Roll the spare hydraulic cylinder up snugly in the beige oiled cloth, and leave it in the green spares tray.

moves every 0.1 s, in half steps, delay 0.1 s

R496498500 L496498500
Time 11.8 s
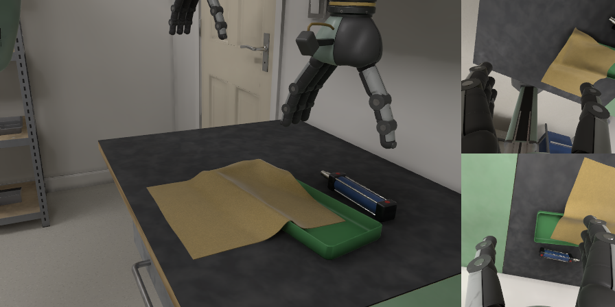C521 R538544386500600500429500571126t500425645i523574647m500574647r477574647e488448337 L482521498500600500571500430126t500576645i523426647m500426647r477426647e405437503

R496502500 L496504500
R496516500e504520504 L496518500e504522496
R498534500e504538504 L496534500e504540496
R498546500e504546504 L496546500e504550498
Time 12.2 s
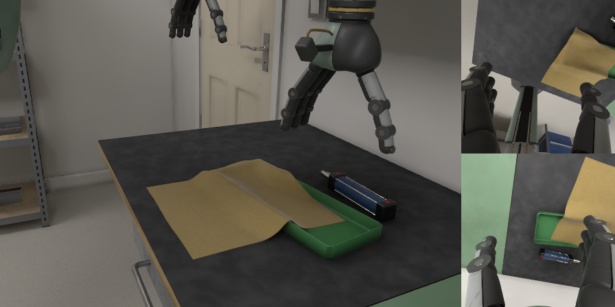C521 R538548386500600500429500571126t500425645i523574647m500574647r477574647e488453337 L481525498499600500571500430126t500576645i523426647m500426647r477426647e405441503

R498550500e504546502 L498550500e506550500
R496544500e504544502 L496546500e504546498
R496536500e502542502 L496538500e504542496
R496528500e500536502 L496528500e502538494
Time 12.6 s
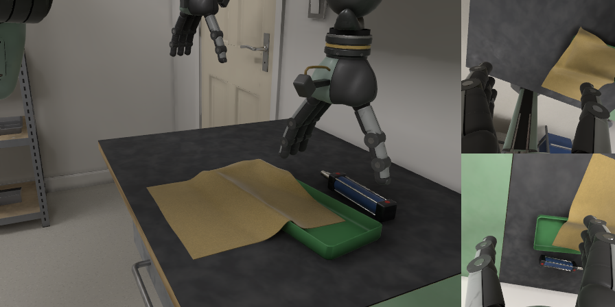C521 R539559387500600500429500571126t500425645i523574647m500574647r477574647e489462337 L482536498499600500571500430126t500576645i523426647m500426647r477426647e406451504

R496514500e498524504 L496514500e502528490
hold
hold
hold
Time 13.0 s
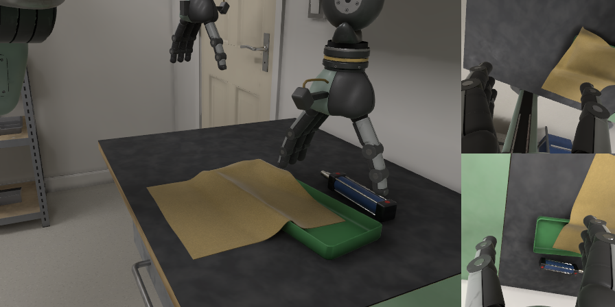C521 R538560387500600500429500571126t500425645i523574647m500574647r477574647e488465337 L482538498500600500571500430126t500576645i523426647m500426647r477426647e405454503

hold
hold
B504503493
B512508479
B521514461
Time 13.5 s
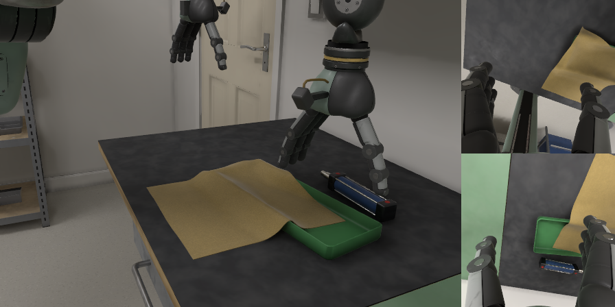C521 R538561385500600500430500572126t500425645i523574647m500574647r477574647e486465336 L483538497500600500570500429126t500576645i523426647m500426647r477426647e408454504

B529519448
B535523439
B537524435
B535522437
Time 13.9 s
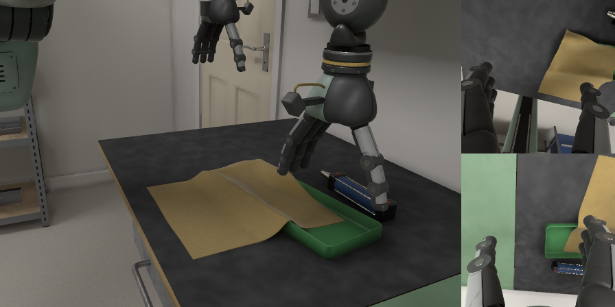C521 R535561374500600500443500582126t500425645i523574647m500574647r477574647e475465334 L499538494499600500558500418126t500576645i523426647m500426647r477426647e428454513

B531519444
B524515457
B515510471
hold
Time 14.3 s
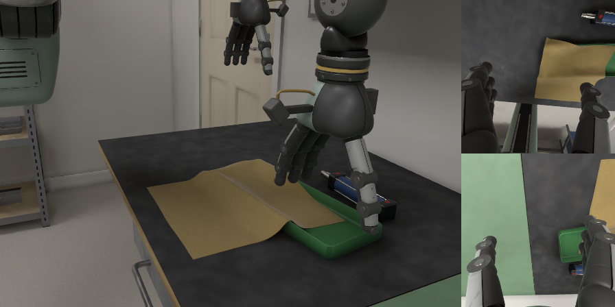C521 R531561363500600500457500590126t500425645i523574647m500574647r477574647e466466333 L514538487499600500544500410126t500576645i523426647m500426647r477426647e444454517

hold
hold
R496498500
hold
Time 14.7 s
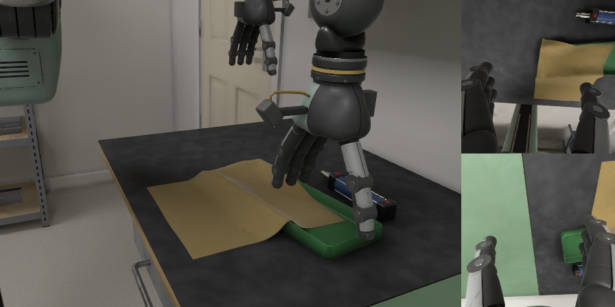C521 R529561362500600500458500591126t500425645i523574647m500574647r477574647e465465332 L514537486500600500543500410126t500576645i523426647m500426647r477426647e444454517

hold
hold
hold
hold
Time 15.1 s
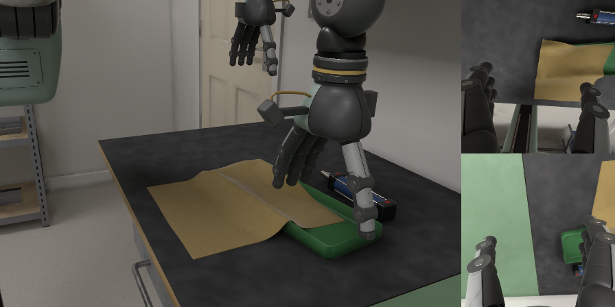C521 R530561363500600500458500591126t500425645i523574647m500574647r477574647e466465333 L514538487499600500543500410126t500576645i523426647m500426647r477426647e444454517

hold
hold
R496500500502500500500
R494502498504500500500
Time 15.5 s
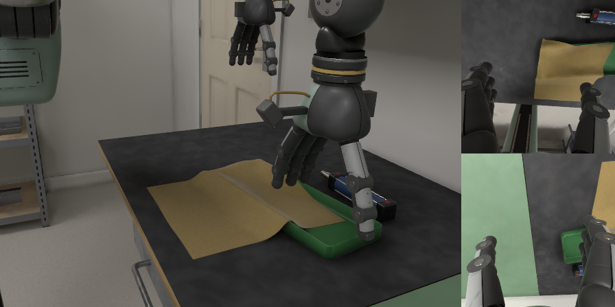C521 R530561362500600500458500591126t500425645i523574647m500574647r477574647e465466332 L514538487499600500543500410126t500576645i523426647m500426647r477426647e444454517

R492504498504500500500
R490506498506500500500
R488508497508498500500
R488510499508498500500
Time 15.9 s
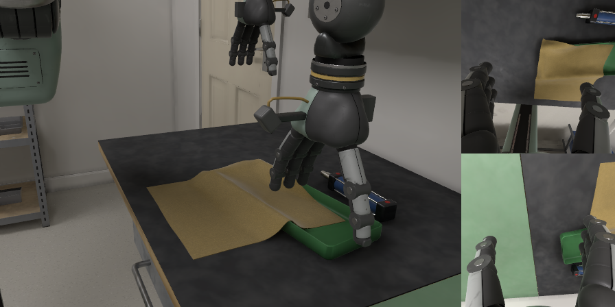C521 R529562362500600504457496590126t500425645i523574647m500574647r477574647e463468330 L514538487499600500543500410126t500576645i523426647m500426647r477426647e444454517

R486514503510498500500e493530482
R486516505512496501500e493536480
R486518507514494503500e493534482
R483520513514494503500e495536484
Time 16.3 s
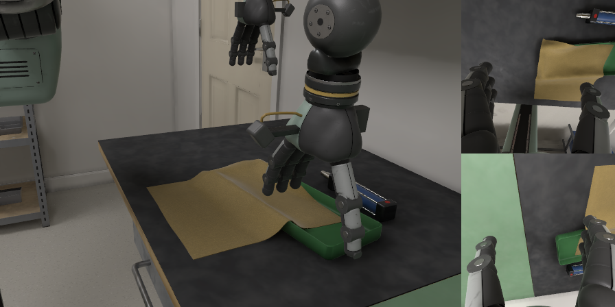C521 R526566363499599512455488588126t500425645i523574647m500574647r477574647e461475326 L514538487499600500543500410126t500576645i523426647m500426647r477426647e444454517

R483524519516492501500e495544482
R485526525516490501500e499548484
R486526531518490501500e501550486
R486526541518488501500e505556488
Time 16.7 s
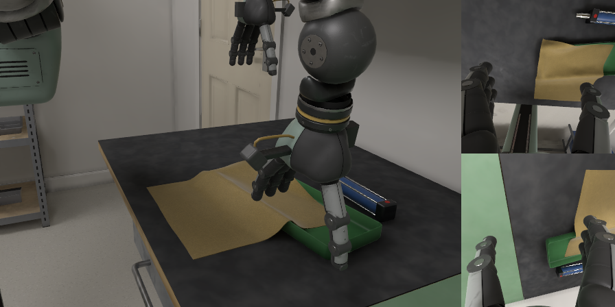C521 R524572368496597524450477583126t500425645i523574647m500574647r477574647e460484322 L514538487499600500543500410126t500576645i523426647m500426647r477426647e444454517

R488524549520484501500e510558492
R487524555520480499500e514560497
R489522564520480499500e518556501
R491518572520478499500e528554509
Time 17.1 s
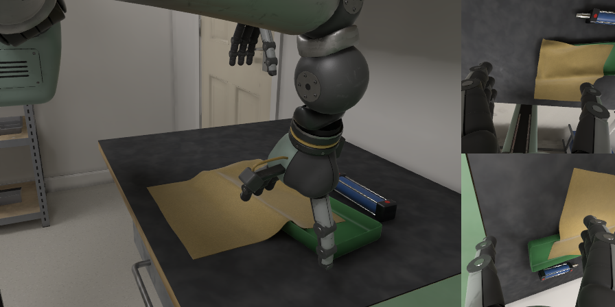C521 R522578379492592538439465572126t500425645i523574647m500574647r477574647e462495321 L514538487499600500543500410126t500576645i523426647m500426647r477426647e444454517

R490516576520474497500e531554514
R492508582518472495500
R490506584516472495500
R490504584516470495500e541538526
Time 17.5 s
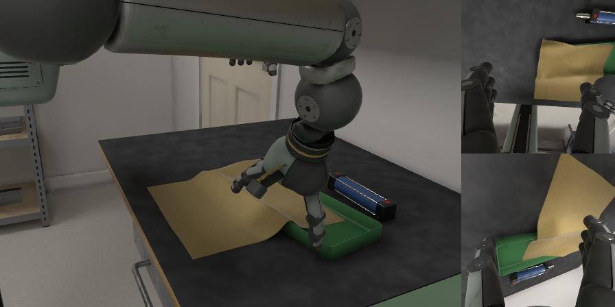C521 R520581397485586548426458552126t500425645i523574647m500574647r477574647e469506324 L514538487499600500543500410126t500576645i523426647m500426647r477426647e444454517

R492502582514468493500e547524530
R492498580510468490500e548520536
R490498576506468490500e546512538
R489500570504466490500e546502542
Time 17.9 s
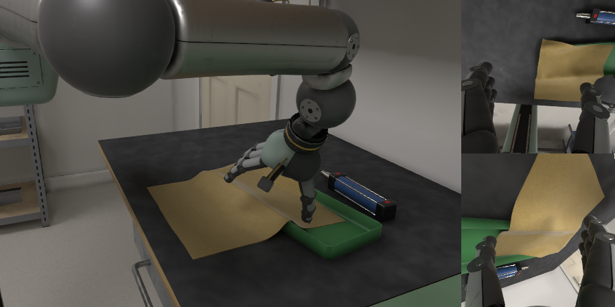C521 R519582414477583551414459529126t500425645i523574647m500574647r477574647e479510332 L514538487499600500543500410126t500576645i523426647m500426647r477426647e444454517

R493496560503468488500e548500542
R493498552499468486500e542488542
R494498544497470486500e544484542
R498494538495470484500e542476542
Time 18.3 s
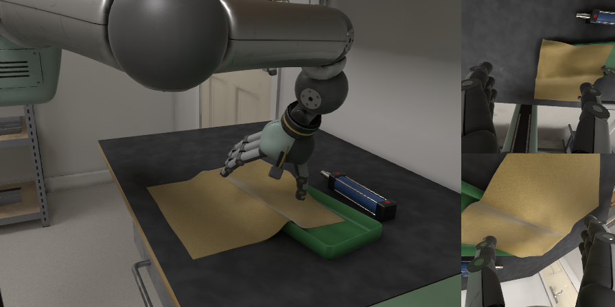C521 R518582427473585545406467506126t500425645i523574647m500574647r477574647e488508340 L514538487499600500543500410126t500576645i523426647m500426647r477426647e444454517

R501496530493472484500e534468542
R503494520491472484500e532464540
R507490514489474483500e528462543
R512488509489476483500e524454537
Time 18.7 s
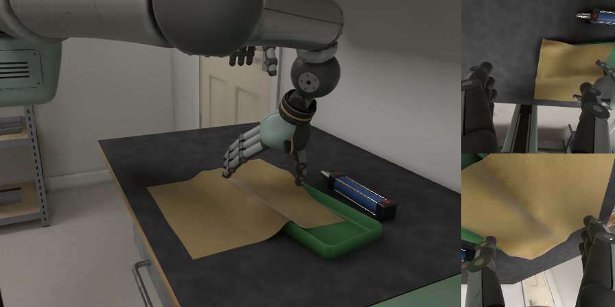C521 R519581432475591534403478487126t500425645i523574647m500574647r477574647e495500349 L514538487499600500543500410126t500576645i523426647m500426647r477426647e444454517

R514488501487478483500e520454537
R516486497487480483500e516454535
R516486493487482485500e512456533
R519482489487484485500e509456530
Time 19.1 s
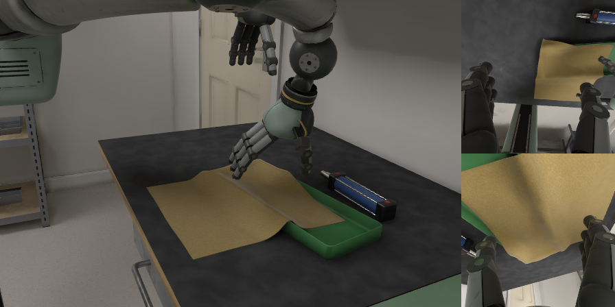C521 R523579432482596521405488472126t500425645i523574647m500574647r477574647e498490356 L514538487499600500543500410126t500576645i523426647m500426647r477426647e444454517

R521480485487486485500e505456526
R521480483489486485500e501458522
R519480483489488487500e499462518
R519480483489490487500e499464520
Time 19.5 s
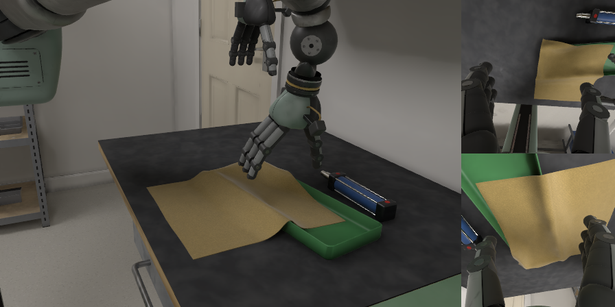C521 R528575428490599511407495463126t500425645i523574647m500574647r477574647e498481360 L514538487499600500543500410126t500576645i523426647m500426647r477426647e444454517

R517480483488492489500e499468518
R515482485490494492500e499472518
R513484487492496494500e497478512
R509488488494496494500e498482510
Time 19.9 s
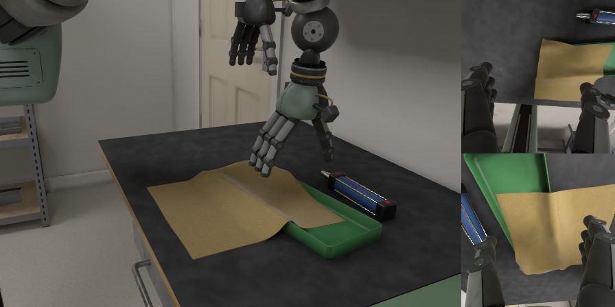C521 R532571424497600503409498458126t500425645i523574647m500574647r477574647e497475362 L514538487499600500543500410126t500576645i523426647m500426647r477426647e444454517

R504490490496498496500e498484508
R502492496498498496500e500492506
R500496498
R498496500498500500500
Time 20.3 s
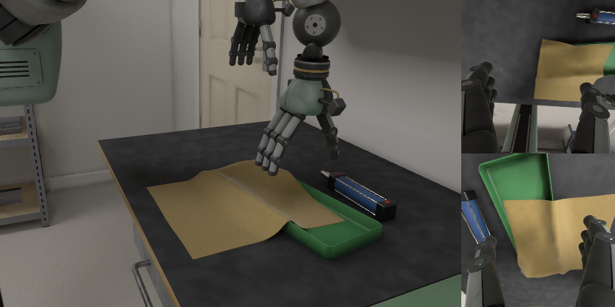C521 R534569422500600501410500456126t500425645i523574647m500574647r477574647e496472362 L514538487499600500543500410126t500576645i523426647m500426647r477426647e444454517

hold
R498498502
hold
R517504511t500503500i500497500m500497500r500497500 L494504500500496500500t500496500i500504500m500504500r500504500
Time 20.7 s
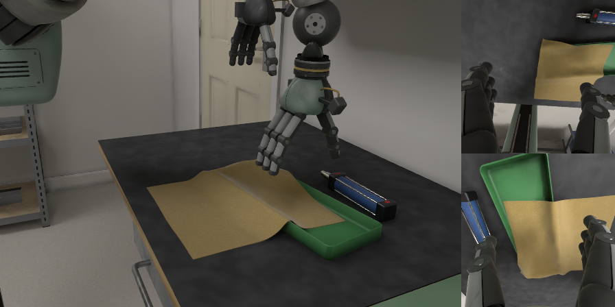C521 R534569422500600500410500456126t500425645i523574647m500574647r477574647e497472363 L514538487499600500543500410126t500576645i523426647m500426647r477426647e444454517

R557516529t500507500i500493500m500493500r500493500e530524547 L488510493500490500500t500493500i500507500m500507500r500507500
R584526542t500509500i500491500m500491500r500491500 L481520489500480500500t500490500i500509500m500509500r500509500
R590530546t500510500i500490500m500490500r500490500 L477530485500472500500t500490500i500510500m500510500r500510500
R590528546t500509500i500490500m500490500r500490500 L473532483500468500500t500491500i500510500m500510500r500510500
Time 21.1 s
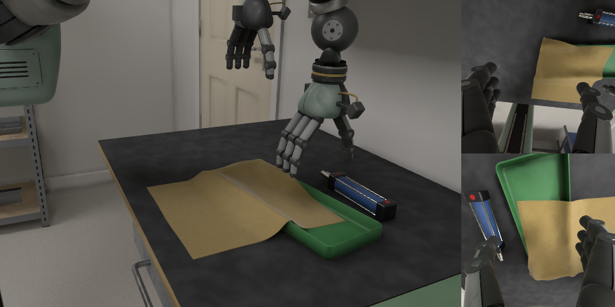C521 R548574428499600500410499456115t500432645i523565647m500565647r477565647e504477378 L512541485499600500553501415115t500567645i523435647m500435647r477435647e445456520

R588530544t500508500i500489500m500489500r500489500e530546594 L467534478500466498500t500492500i500511500m500511500r500511500
R584534542502500496500t500506499i500489499m500489499r500489499 L467532478498464498500t500494500i500511500m500511500r500511500
R582546538t500506499i500489499m500489499r500489499 L469534478498464500500t500494500i500509500m500509500r500509500e508514510
R563538529t500507499i500489500m500489500r500489500 L471536481500466500500t500493500i500504500m500504500r500504500e506510502
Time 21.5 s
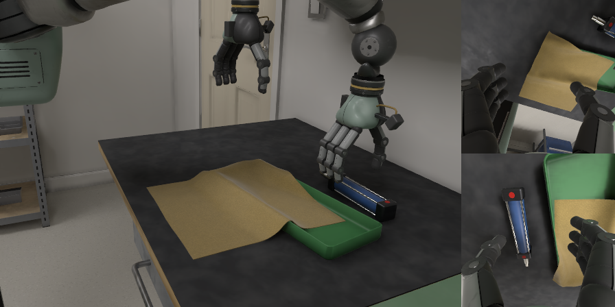C521 R567581438499600500410500456093t500441645i523552647m500552647r477552647e509487400 L506549480500600500573500432093t500559646i523448647m500448647r477448647e447460524

R527516515t500508499i500494500m500494500r500494500 L469536480500466500500t500492499i500503500m500503500r500503500e510518504
R504500502t500509500i500494500m500494500r500494500 L467534478500466500500t500501500
Rt500510500 L469532478500466500500t500491501i500508500m500508500r500508500
Rt500501500i500498500m500498500r500498500 L471534479498466500500t500500499i500501500m500501500r500501500
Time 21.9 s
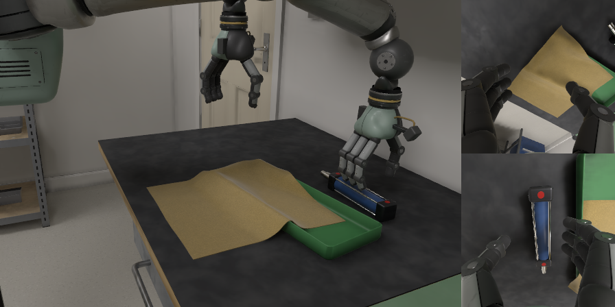C521 R574585440500600500410500456076t500450645i523543646m500543646r477543646e510491405 L500557475500600500588500453084t500554646i523452647m500452647r477452647e449464526

Rt500510500i500493500m500493500r500493500 L469536480498466500500t500496499
Rt500501500i500499500m500499500r500499500 L471536483500466500500t500499499
Rt500503500 L471534481500466500500
Rt500502500 L469534478500466500500
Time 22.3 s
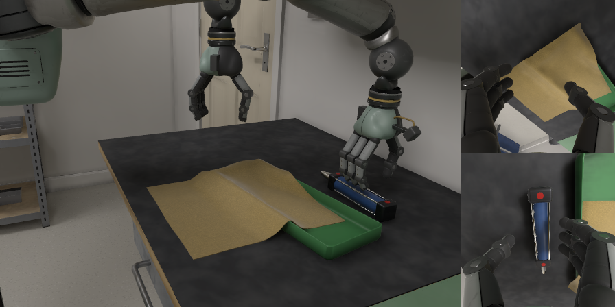C521 R574585441500600501410500456066t500455645i523539646m500539646r477539646e510491405 L494566471500600500598500478079t500550645i523453647m500453647r477453647e451471527

L469534478500466500500
L469534478500466500500
L469534480498466500500
L469532480498466500500
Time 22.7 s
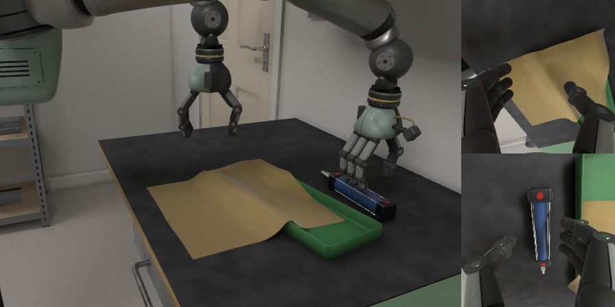C521 R574585440500600501410501456066t500457645i523540646m500540646r477540646e510491405 L488573466500600500600500504079t500550645i523453647m500453647r477453647e454478527

L467528478500466500500e509520488
L465524476500466500500e505502480
L465522474500466500500e505502482
L469520478500466500500e509518486
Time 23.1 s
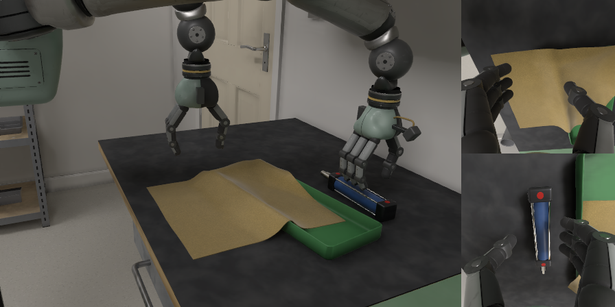C521 R574585440500600501410500456066t500457645i523540646m500540646r477540646e510491405 L481580461500600500596500529079t500550645i523453647m500453647r477453647e455480524

L471522483500466500500e508524490
L479522487498466500500
L484522491498466500500
L488522493500466500500
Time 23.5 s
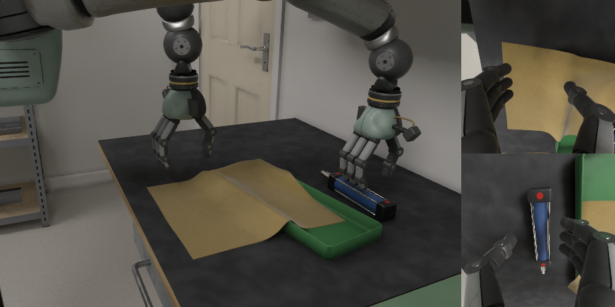C521 R574585440500600501410500456066t500457645i523540646m500540646r477540646e510491405 L476585457500600500585500553079t500550645i523453647m500453647r477453647e457485522

L488524493500466500500
L490522496500470500500
L492518498500476500500
L496510500500486500500
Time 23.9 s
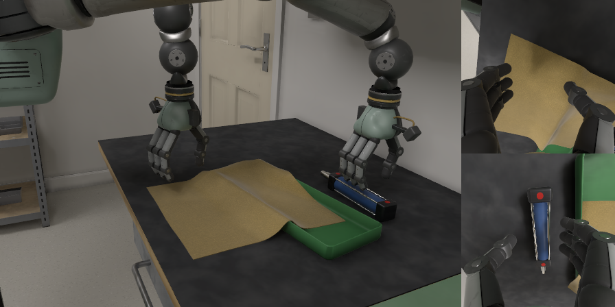C521 R574585440500600501410500456066t500457645i523540646m500540646r477540646e510491405 L474591456500600500568500573079t500550645i523453647m500453647r477453647e458490521

L496502500500494500500
hold
hold
hold
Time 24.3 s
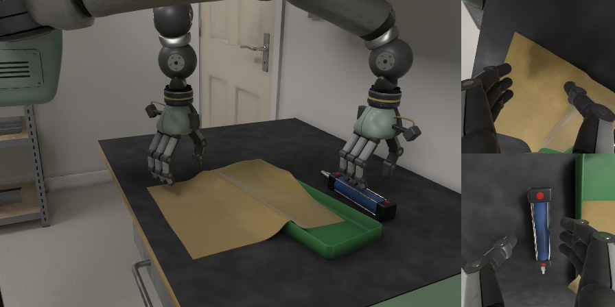C521 R574585440500600501410500456066t500457645i523540646m500540646r477540646e510491405 L474591456500600500566500575079t500550645i523453647m500453647r477453647e458491521

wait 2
R494496502 L496498502
R492494502
hold
L498498502
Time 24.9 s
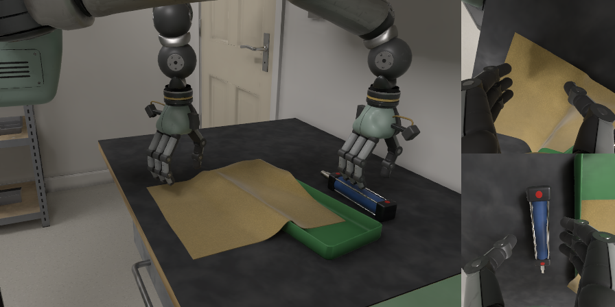C521 R573585440500600501410500456066t500457645i523540646m500540646r477540646e510490404 L474591456500600500566500575079t500550645i523453647m500453647r477453647e458491521

hold
hold
L498514496500492500500
R496498500 L498534490500480500500
L499544488500476500500
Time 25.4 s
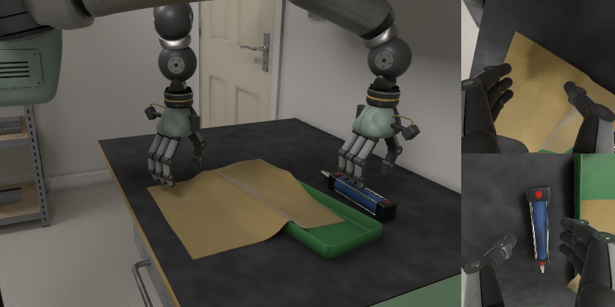C521 R573585441500600501410500456066t500457645i523540646m500540646r477540646e510490404 L474595455500600500560500580079t500550645i523453647m500453647r477453647e459494520

L499544488500476500500
L498534492498484500500
L498524498
L500518500500498498500i500498500m500498500
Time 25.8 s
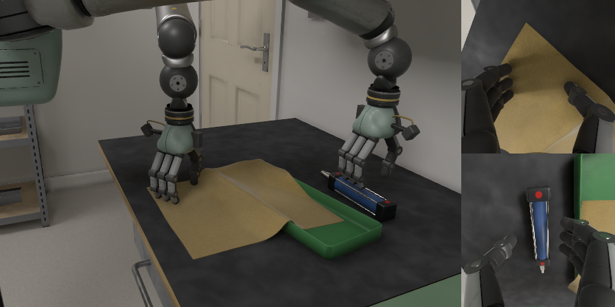C521 R573584441500600501410501456066t500457645i523540646m500540646r477540646e510490404 L474601453499600499551501586079t500550645i523454646m500454646r477453647e460499519

L498514500r500498500
L498512500
Li500497501m500497500
Lr500498500
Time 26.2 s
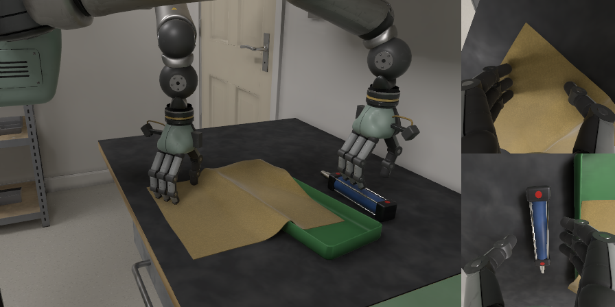C521 R573585441500600501410500456066t500457645i523540646m500540646r477540646e510491405 L474601453499600499551501586079t500550645i523453646m500453646r477453646e460499518

Li500497501r500497500
Li500496501
L496512502m500497501
L490510508t500500501
L481512515i500496501
L469512525i500496501m500497500r500499500
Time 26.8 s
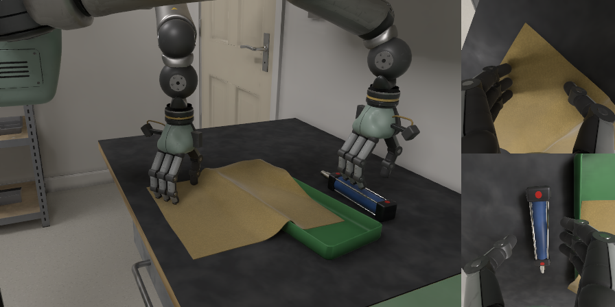C521 R573585440500600501410500456066t500457645i523540646m500540646r477540646e510490404 L474601454500600499551501586079t500549645i523453646m500452647r477451646e459499520

L461512530r500501500
L458512534t500501500
L460512534i500498500m500498500
L462514534t500497500i500502500m500501500r500502500
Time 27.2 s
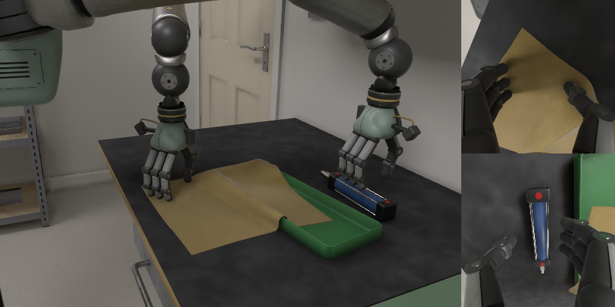C521 R573585440500600501410501456066t500457645i523540646m500540646r477540646e510490404 L468601459501600499550501586082t500549645i523447647m500449647r477451646e458499526

L462514532t500493500i500506500m500505500r500504500
L460514534t500488499i500509500m500508500r500506500
L460514536t500488499i500509500r500506500
L460514536t500492500i500508501r500504500
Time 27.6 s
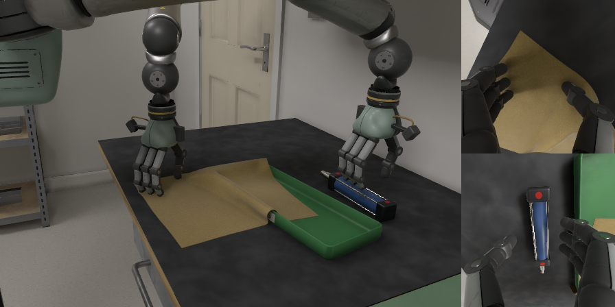C521 R573585440500600501410500456066t500457645i523540646m500540646r477540646e510490404 L462601464501600499550501587071t500541644i523450646m500452646r477455646e457499531

L462514534t500494500i500509501m500507500r500505500
L462514532t500498501i500508501m500507500r500505500
L471514527
Li500507501m500505501
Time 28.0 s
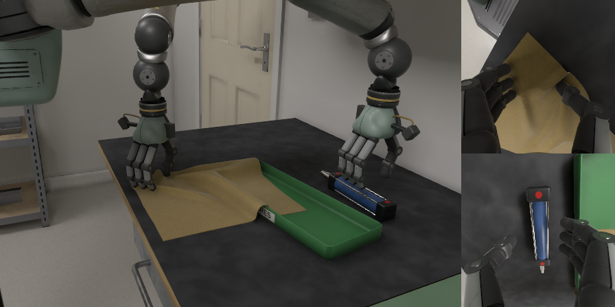C521 R573585440500600501410500456066t500457645i523540646m500540646r477540646e510490404 L457601468500600498550501587061t500536644i523453646m500457646r477459646e455499536

Lr500503500
Lr500502500
L498498502500500500500t500502500m500503500
L496494502502502500500t500507502i500502501m500498501r500496501
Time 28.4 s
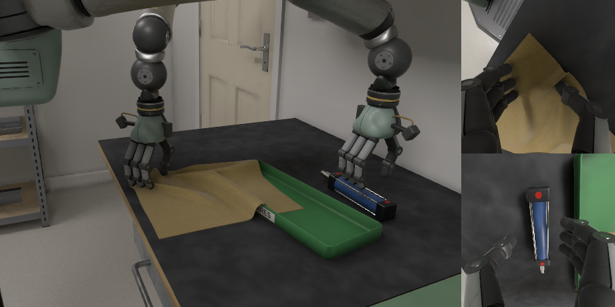C521 R573585440500600501410500456066t500457645i523540646m500540646r477540646e510490404 L457601469500600498550501587060t500536644i523454646m500458647r477461646e455499536

L496492500t500520503i500488502m500485502r500484502
L496482500502508498500t500528501i500481500m500475500r500478500e501470488
L498470500502514498500t500526499i500478499m500477499r500476499e499448488
L508470500502522500500t500518498e498452494
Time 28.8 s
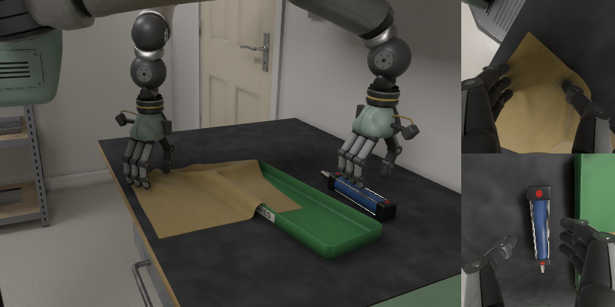C521 R573585441500600500410500456066t500457645i523540646m500540646r477540646e509491404 L456598469500600500553500585097t500556647i523443648m500441648r477445648e455493534

L520474505500530500500t500511498e494466502
L532484508500534500500
L540492510500536500500
L542496508500534500500t500501500
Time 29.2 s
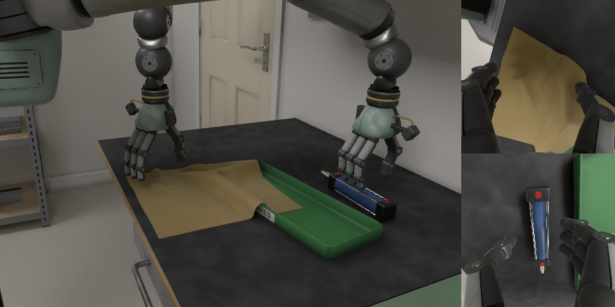C521 R573585440500600501410500456066t500457645i523540646m500540646r477540646e509490404 L462593470500600500571500571119t500569645i523432647m500432647r477433647e454488534

L542498508500534500500
L542498508500536498500
L540496508500534498500
L534496508500528498500
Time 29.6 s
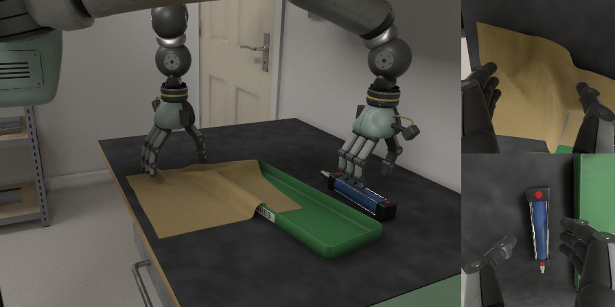C521 R573585440500600501410500456066t500457645i523540646m500540646r477540646e510490404 L472593471500600500587500549120t500570645i523432647m500432647r477433647e454486533

L524498505500522500500
L512500503500512500500
hold
hold
